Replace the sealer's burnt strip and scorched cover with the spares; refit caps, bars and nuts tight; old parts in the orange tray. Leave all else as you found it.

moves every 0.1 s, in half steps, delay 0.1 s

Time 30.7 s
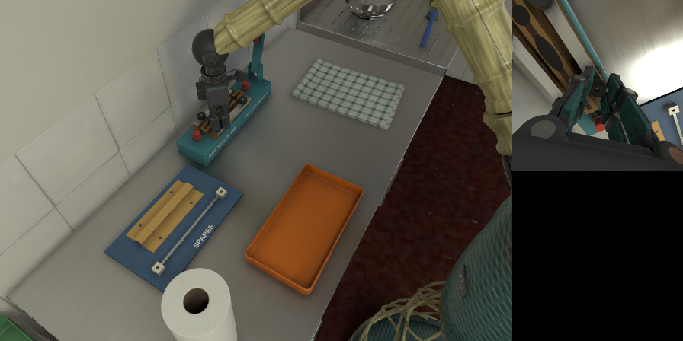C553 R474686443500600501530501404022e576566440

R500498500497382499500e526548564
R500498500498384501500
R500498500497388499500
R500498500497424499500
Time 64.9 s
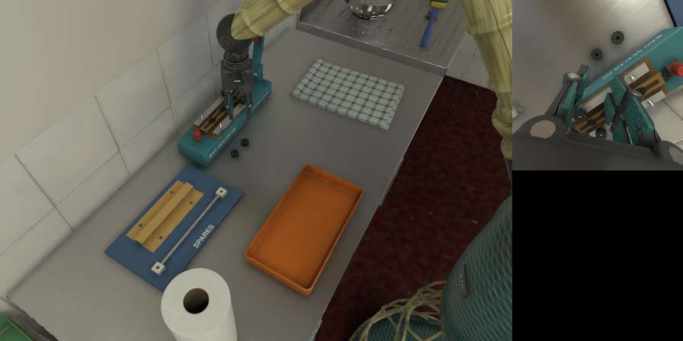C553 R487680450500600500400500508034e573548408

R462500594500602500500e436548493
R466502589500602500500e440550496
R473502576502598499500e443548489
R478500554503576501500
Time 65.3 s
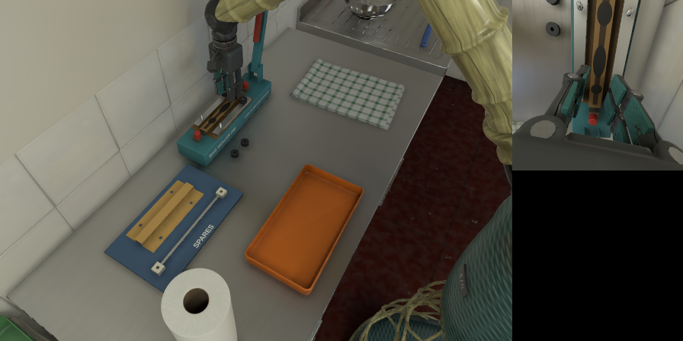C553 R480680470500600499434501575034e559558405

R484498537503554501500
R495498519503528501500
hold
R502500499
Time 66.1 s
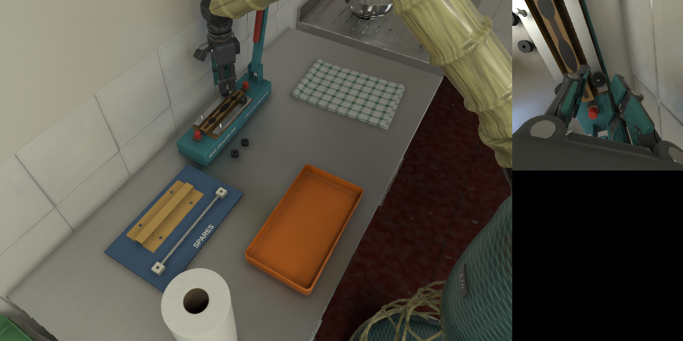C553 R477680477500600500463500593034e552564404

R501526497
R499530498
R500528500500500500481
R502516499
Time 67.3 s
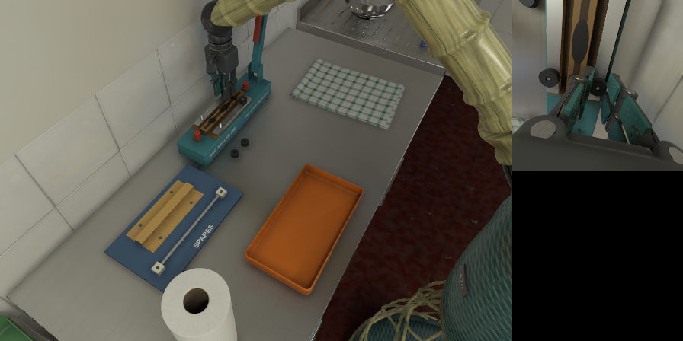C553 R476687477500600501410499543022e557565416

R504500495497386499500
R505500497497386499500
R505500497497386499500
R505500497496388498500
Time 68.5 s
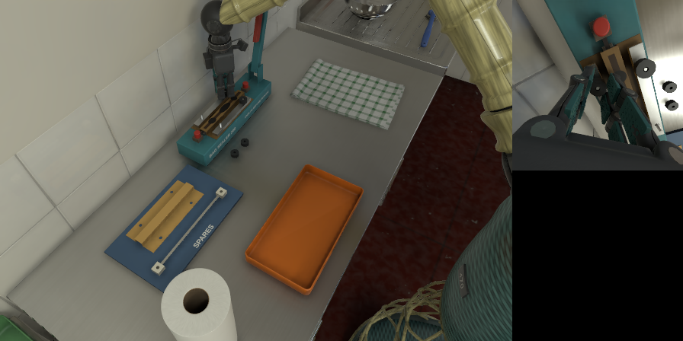C553 R476687477500600501538501408022e580574452

R507500500497388499500e530542552
R507500500499388498500
R507500500499394498500
R505500501499434498500
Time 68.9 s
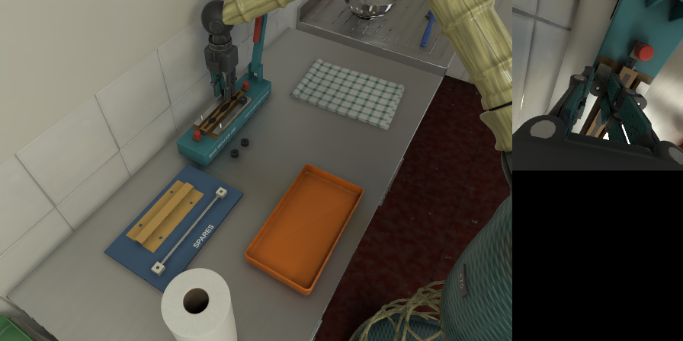C553 R476687477499600501594501465022e586581461

R505500501499474498500
hold
hold
R504500500499548498511e494490490
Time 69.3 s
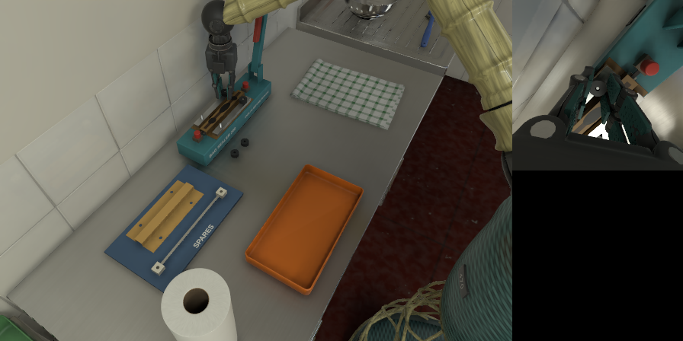C553 R476687477499600500599501485022e587584464

R503500501499596498500
R502498499502614499500
R498496497502614499500e475464457
R498496497502614499500
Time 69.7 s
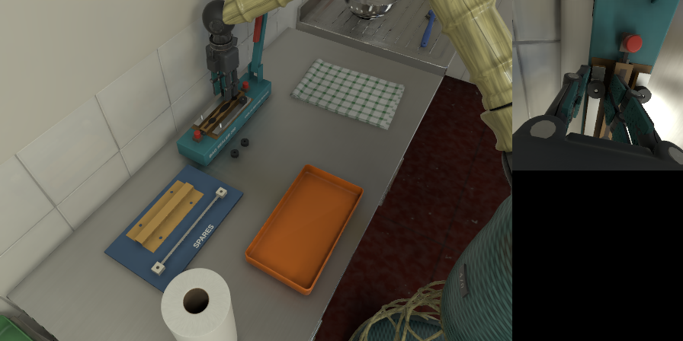C553 R477687477500600500568500427033e584579459

R500498500502616499500
R500500500500618500500e468468449
R501498497500620500500
R501498497502620499500
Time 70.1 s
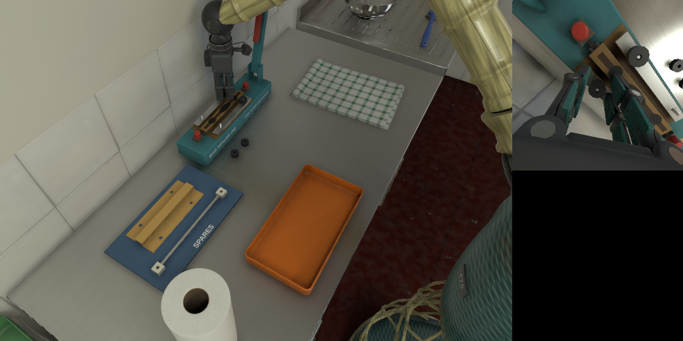C553 R477687477500600500487500401033e578572448

R501498497502618499500e460474440
R499498498502618499500
R500498500500620500500
R500498500500618500500
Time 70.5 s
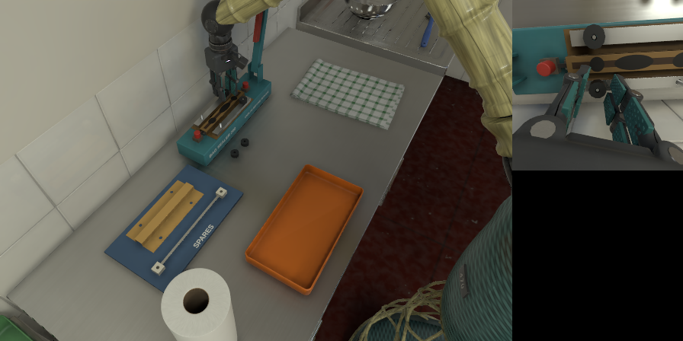C553 R477687477500600500414500448033e570566435

R501500497502618499500
R501500497502618499500e454498434
R499500498502618499500
R500498500502618499500
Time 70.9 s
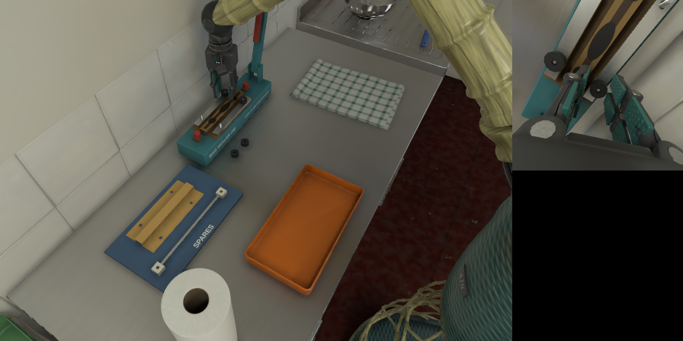C553 R477687476500600500406500535033e560564420

R500498500500612500481
R501500497500538500500
R502500499500444500500
R503500498500392500500e545490564
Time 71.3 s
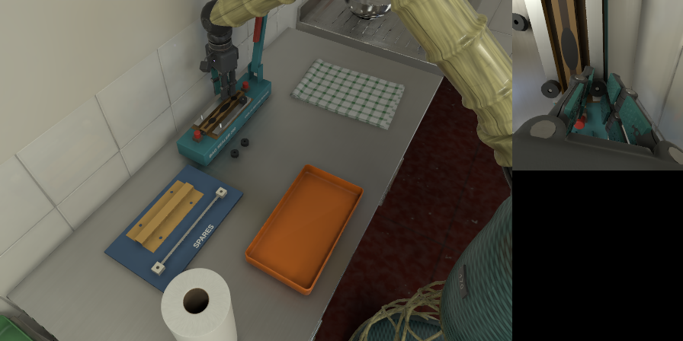C553 R476687477500600500426500567022e554565412

R503500498500380500500
R503500498497376499500
R502500496497376499500
R502500496497378499500
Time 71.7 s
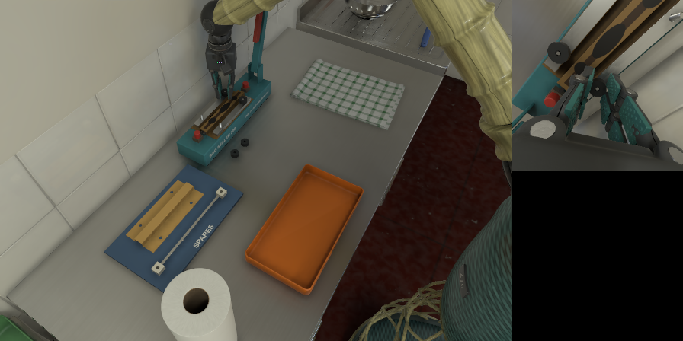C553 R476687477500600501400500496022e562564423

R502500496497378499500e550516577
R502498496497376499500
R503498498497376499500
R502498496497378499500
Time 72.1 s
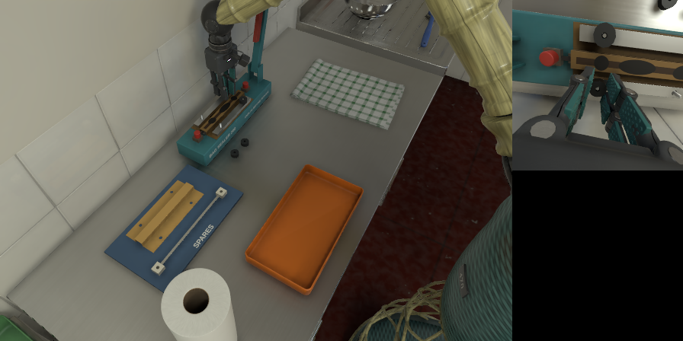C553 R476687477500600501441500419022e571567437

R502500496497378499500e540536569
R502500496497378499500
R503498498497376499500
R503498498497378499500
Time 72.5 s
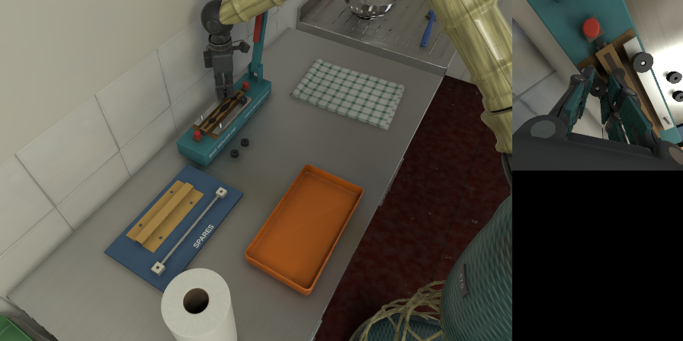C553 R476687477500600501536501407022e581575453

R503498498497380499500e531544556
R503498498497382499500
R503500498497382499500
R503498498497412499500
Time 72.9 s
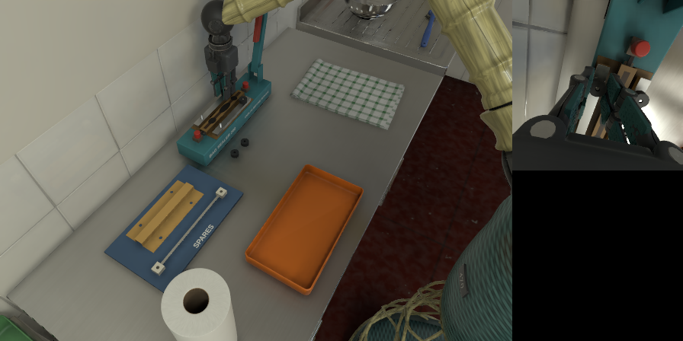C553 R476686477500600501590501457022e585581460

R503498498497458499500e509522520
R503500498499488498500
hold
R501498497500500500500
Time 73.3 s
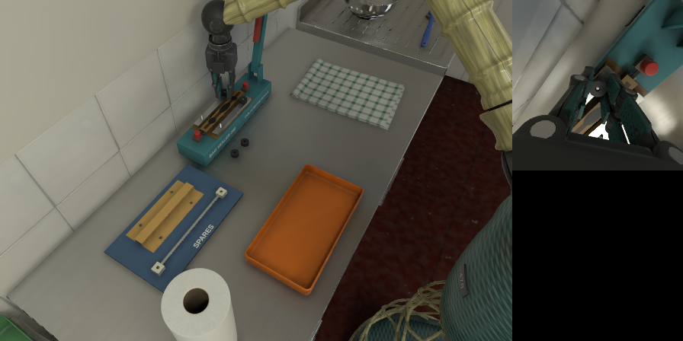C553 R476686477499600500599501484022e587584464

hold
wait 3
R501498497500500500500
hold
hold
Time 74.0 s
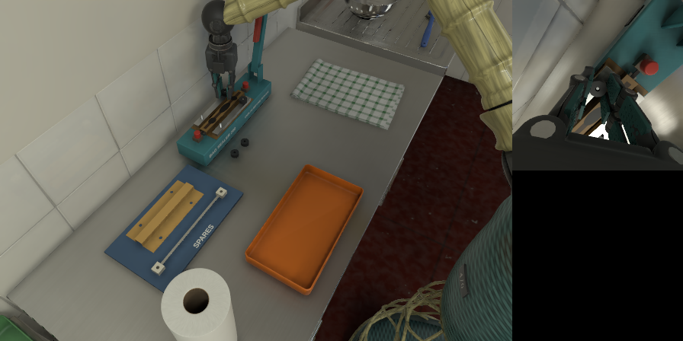C553 R476686477499600501599501483022e587584464

hold
R501498497499542498512
R501500497499590498500
R499498498499610498500
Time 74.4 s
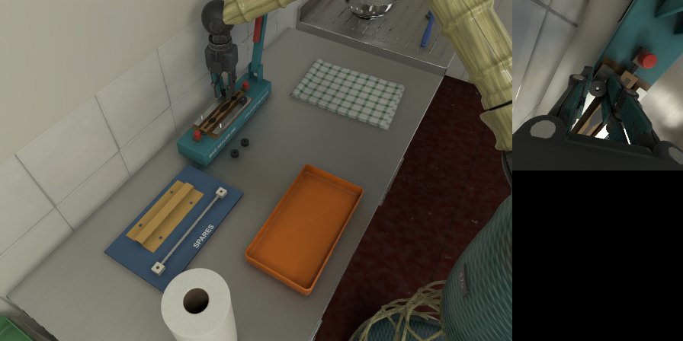C553 R476687476500600500588500452034e585581461

R500496500500614500500e477466460
R500496500502614499500
R500498500502616499500
R499498498502618499500e471468450
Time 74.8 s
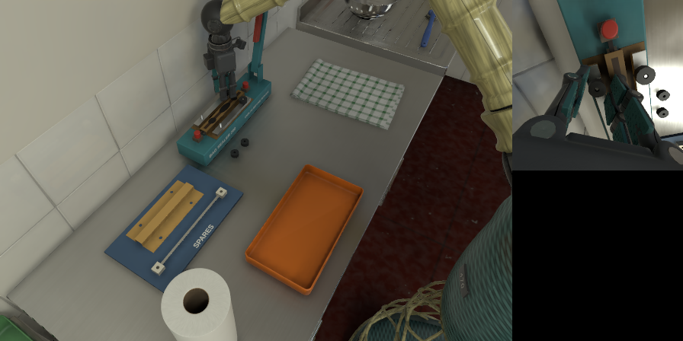C553 R476687477500600500532500405034e581576454

R501498497502620499500
R502498499502620499500
R499498498502618499500
R498498497503618501500
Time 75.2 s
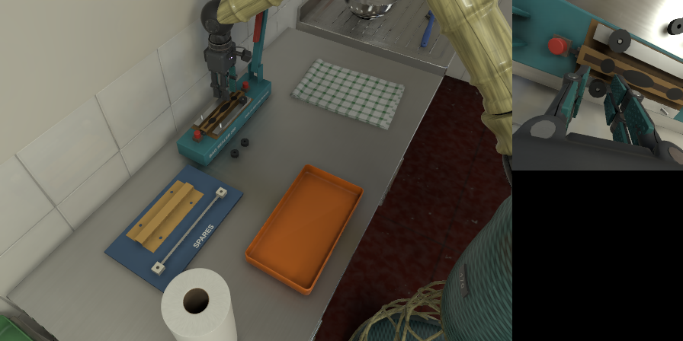C553 R477687477500600500445500416034e574569442

R501498497502620499500e462482439
R502500499500620500500
R500500500500618500500
R500500500502618499500
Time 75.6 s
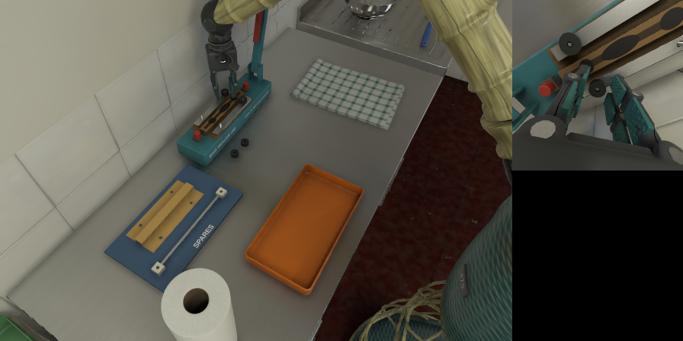C553 R477687477500600499400500490034e565565428

R499498498502620499500
R501498497502620499500
R502500499502612499481
R500500500500536500500e490504483
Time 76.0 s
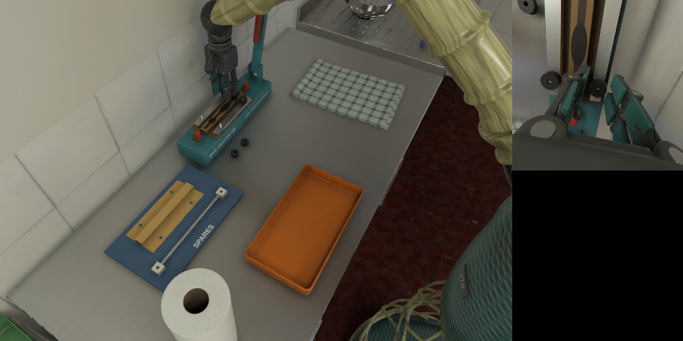C553 R477686477500600500438500578030e552566409

R499500498500444500500
R503498498500392500500
R502498499498378501500e550492573
R501498497498376501500
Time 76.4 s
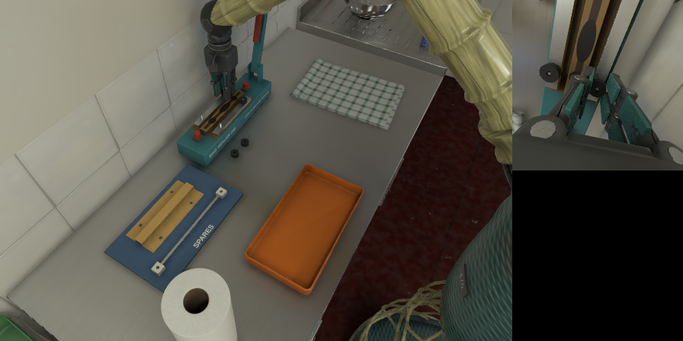C553 R476687477500600501408500539021e556565415

R501498497498378501504
R501498497497378499500e550512577
R501498497497380499500
R501498497497380499500
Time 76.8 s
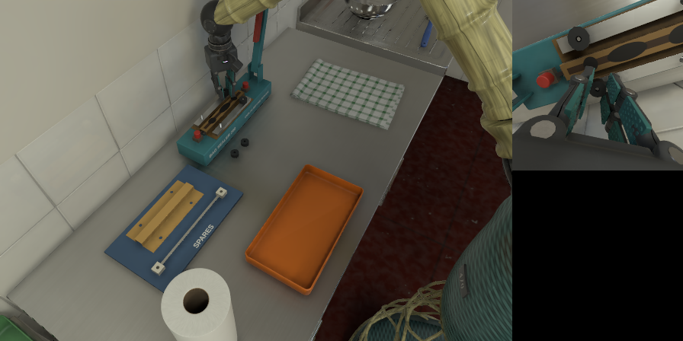C553 R476686477500600501412501453021e566565430

R501498497497378499500
R501498497497380499500
R501498497496378500500e544534572
R501498497496378500500
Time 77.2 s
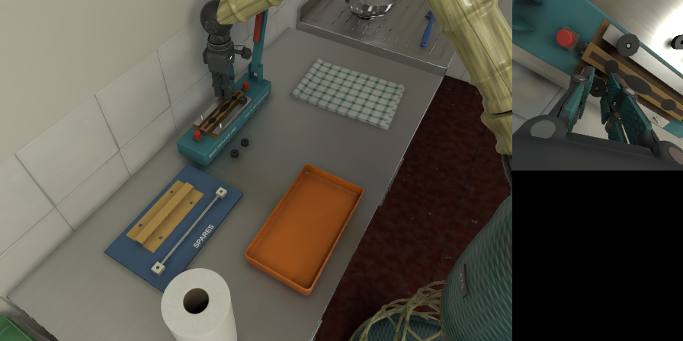C553 R476686477501600501483501401021e575569443

R501498497497382502500
R501498497497382502500e534542559
R501498497497386499500
R501498497497386499500
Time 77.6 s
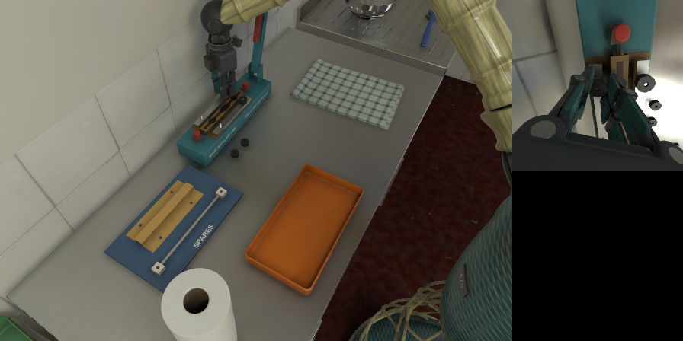C553 R476686477500600501566501425021e582577456

R501498497497386499500e524544546
R501498497497416499500
R501498497497462499500
hold
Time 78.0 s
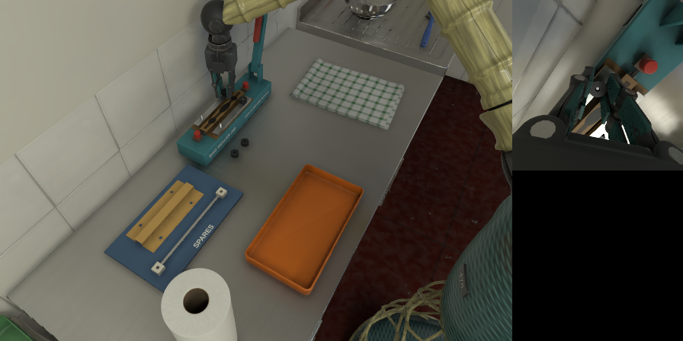C553 R476686477500600500599500484021e587584464

hold
R501498497500548500512
R501498497500596500500
R501498497500612500500
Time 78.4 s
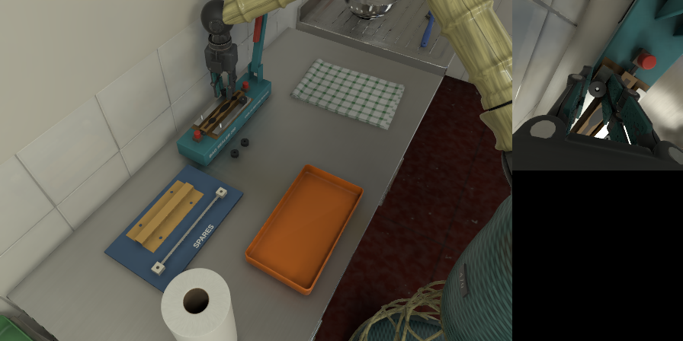C553 R476686477500600500593500462033e587584463

R499498498500614500500e478468462
R500498500500616500500
R500500500502618499500
R501498497502620499500
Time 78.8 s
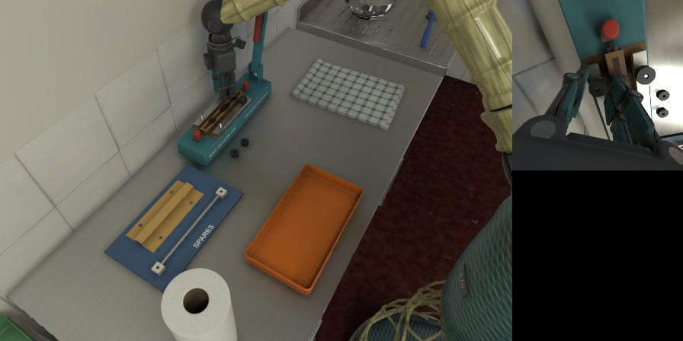C553 R476686477500600500531500405033e582576455

R500498496502618499500e467470447
R501498497502618499500
R501500502500620500500
R500498500500618500500
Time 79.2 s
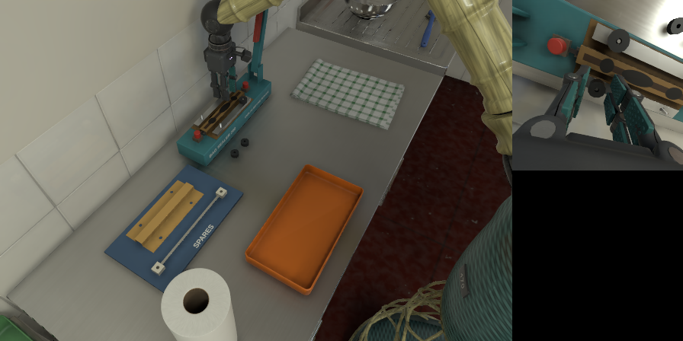C553 R476687477500600500436500423033e572568439

R501498497502618499500
R499498498502620499500e456486433
R499498498502618499500
R500500500502618499500
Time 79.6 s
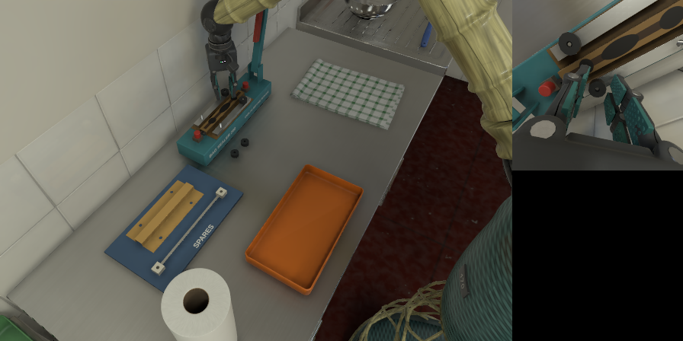C553 R476686477500600500400500502033e563564424

R501500497502618499500
R501498497500618500500e458504436
R501498497500614500481
R500500500502538499500
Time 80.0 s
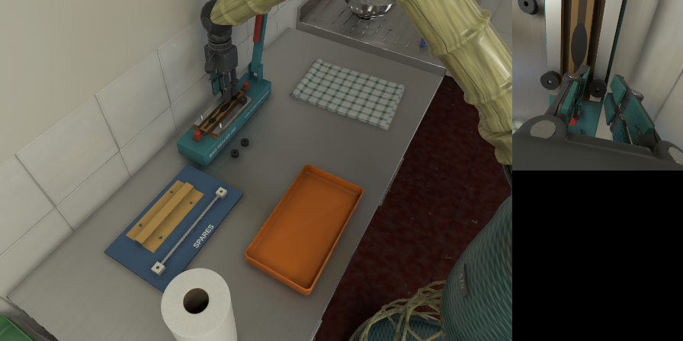C553 R476686477500600499430500571033e555565413

R500500500502444499500
R502500499498392501500e546492566
R502500499498380501500
R502500499498376501500
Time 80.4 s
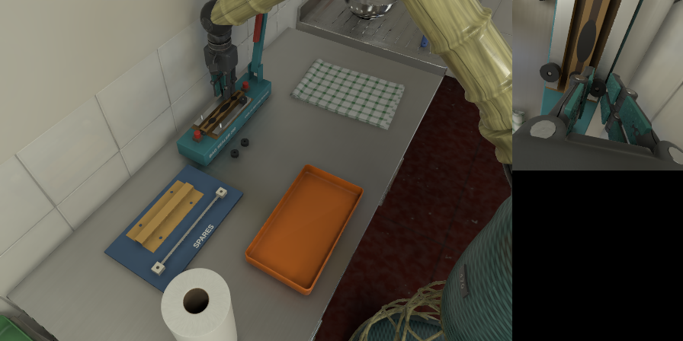C553 R476686477500600500408500539022e557565416

R501500497497378499500e552506576
R499500498497378499500
R499500498497380499500
R499500498497380499500
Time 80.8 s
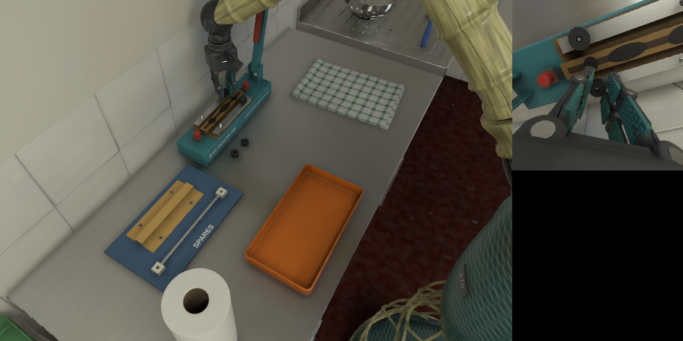C553 R476686477500600501412501452022e567565430

R499500498498380501500e545526573
R499500498496380500500
R499500498496380500500
R499500498496380500500
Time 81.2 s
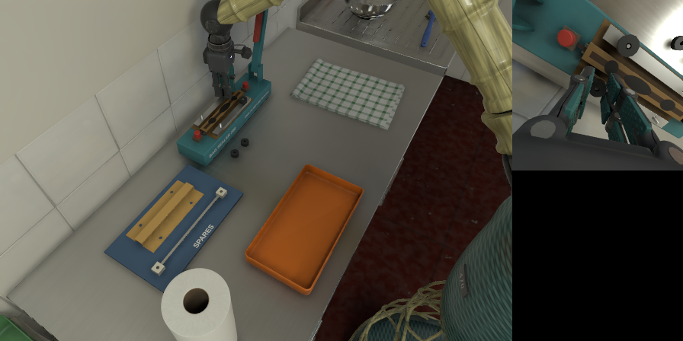C553 R476686477501600501494501400022e577572447

R499500498497380502500
R501500497496382500500e534542559
R501500497497384499500
R501500497497386499500
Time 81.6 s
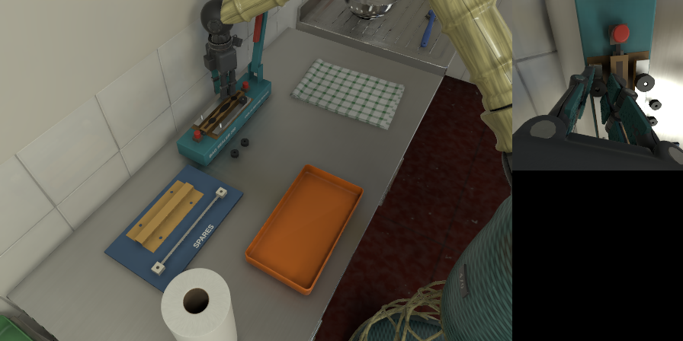C553 R476686477500600501566501424022e582577456

R501500497497386499500e523544544
R501500497497414499500
R501500497497460499500
hold
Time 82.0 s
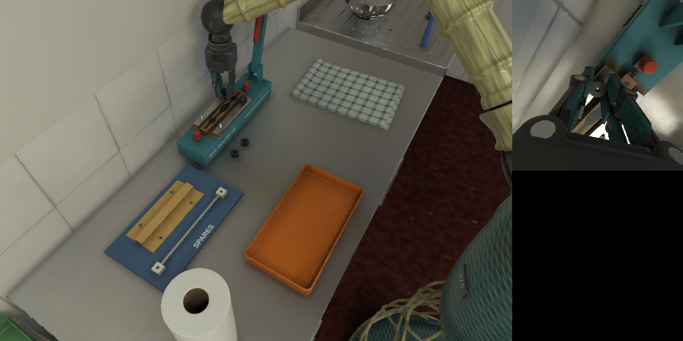C553 R476686477500600500599500484022e587584464

hold
R501498497500500500500
hold
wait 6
R501498497500546500511
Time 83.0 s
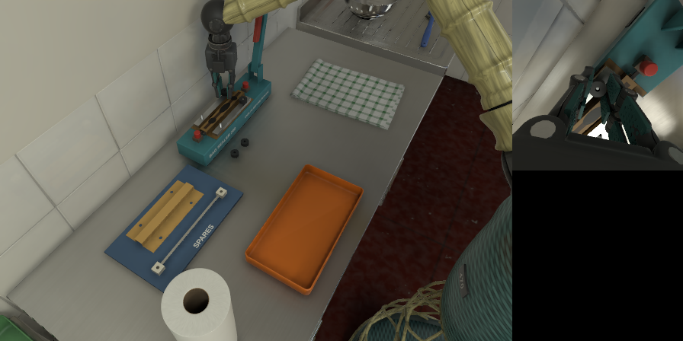C553 R476686477500600500599500485022e588585465

R501500497500590500500
R501498497500610500500
R499498498500614500500e478468462
R500498500500614500500
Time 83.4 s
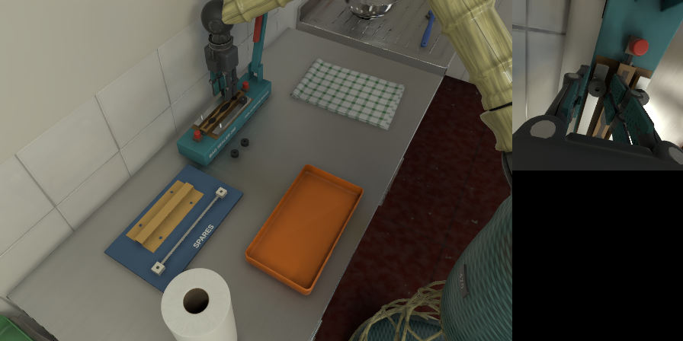C553 R476686477500600500577500437033e584580459

R500500500502616499500
R499498498502616499500
R500498496502616499500e468470449
R501498497500616500500
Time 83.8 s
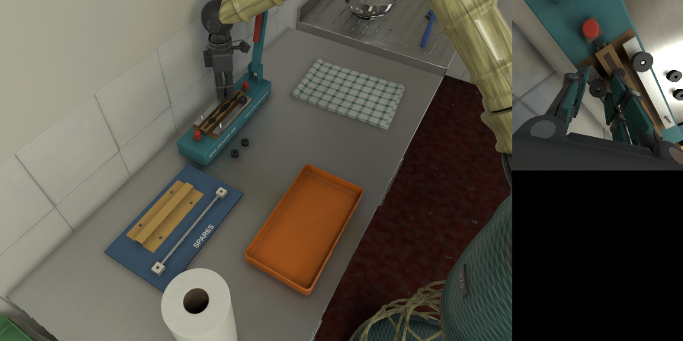C553 R476686477500600500502500400033e578572449

R501498502500616500500
R500498500502616499500
R500498496502614499500
R501498497502616499500
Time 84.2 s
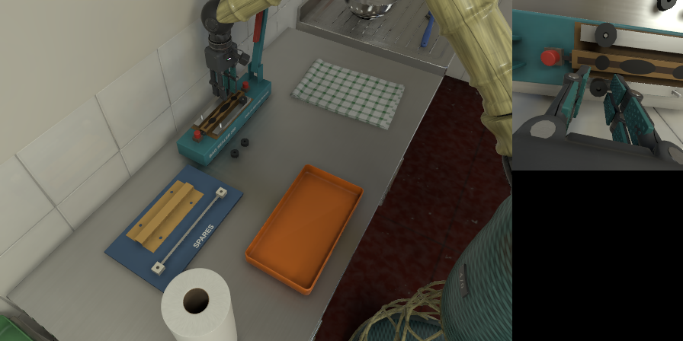C553 R476686477500600500425500434033e571567436

R500498500500616500500e460492440
R500500500500616500500
R502502499502614499500
R501500497502616499500
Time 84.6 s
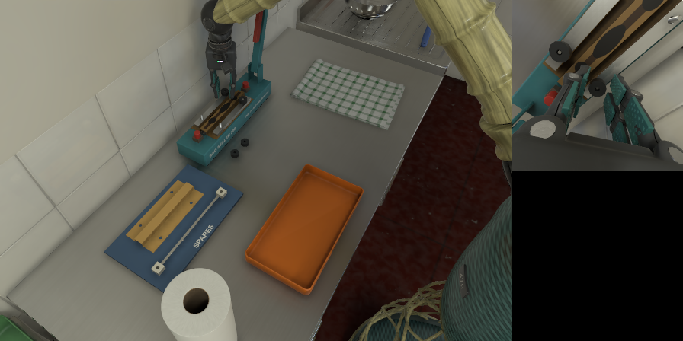C553 R477686477500600499404500526033e559565419

R498498497502616499500e456506437
R499498498502616499500
R501500502500610500481
R500500500500536500500
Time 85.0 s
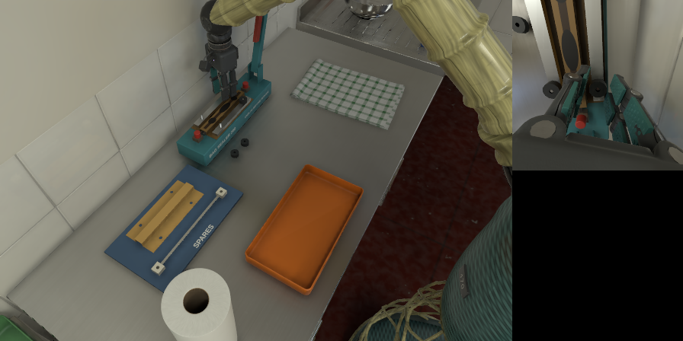C553 R476686477500600500458500591033e550567405

R502500499500444500500
R502498499500396500500
R503498501500384500500
R502498499498382501500e551492572
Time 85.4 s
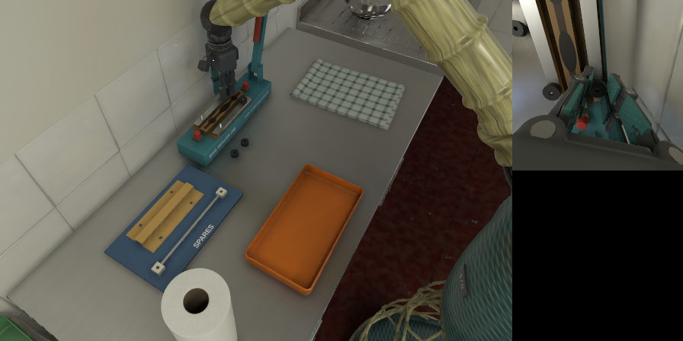C553 R476686477500600500435500576022e553566410

R502498499498382501500
R500498500498382501500
R500498500497382499500e548508574
R500498500497384499500
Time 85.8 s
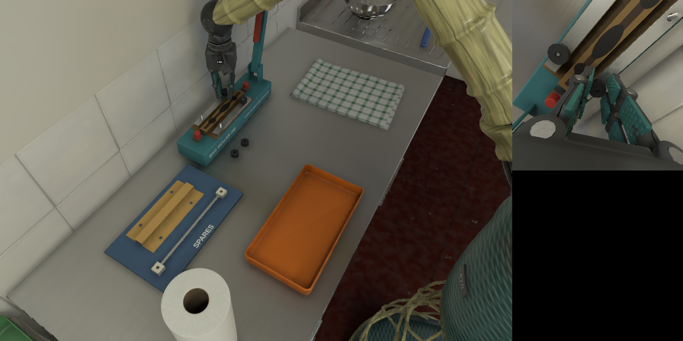C553 R476686477500600501400500497022e563565424

R500498500498384501500
R500498500498384501500
R500498500498384501500e542526568
R500498500498384501500
